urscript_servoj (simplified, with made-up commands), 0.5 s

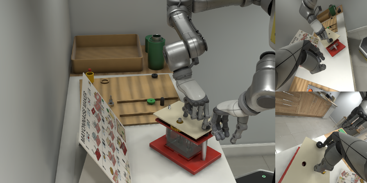R joints 84 24 -77 83 103 -51 -30, 628 143 168, 1 0 -100, -14 99 0, 51, tips 11 5 134, 13 98 134, 7 47 80, -11 44 71. L joints 50 64 -28 91 105 -84 -45, 655 360 247, 0 0 -100, -22 98 0, 14, tips 16 -35 134, 25 -66 135, 6 -66 135, -11 -66 131. Torso joints 810. Base. Camera 1282 1122 925, -36 -80 -49, -91 41 0
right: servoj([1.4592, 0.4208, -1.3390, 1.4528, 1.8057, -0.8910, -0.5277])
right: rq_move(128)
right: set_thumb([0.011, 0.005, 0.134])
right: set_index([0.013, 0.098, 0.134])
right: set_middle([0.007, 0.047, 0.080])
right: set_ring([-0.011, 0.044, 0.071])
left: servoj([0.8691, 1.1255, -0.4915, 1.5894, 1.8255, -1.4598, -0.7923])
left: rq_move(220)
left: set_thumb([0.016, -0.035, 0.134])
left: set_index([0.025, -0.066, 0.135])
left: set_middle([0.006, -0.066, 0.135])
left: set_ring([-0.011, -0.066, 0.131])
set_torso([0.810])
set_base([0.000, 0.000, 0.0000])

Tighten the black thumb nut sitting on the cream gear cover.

right: servoj([1.4605, 0.3405, -1.3068, 1.3279, 1.8394, -0.9502, -0.6179])
right: rq_move(159)
right: set_index([0.022, 0.074, 0.135])
left: servoj([0.8719, 1.1220, -0.4934, 1.5830, 1.8244, -1.4615, -0.7947])
left: set_thumb([0.016, -0.036, 0.134])
set_base([0.000, 0.000, 0.0001])
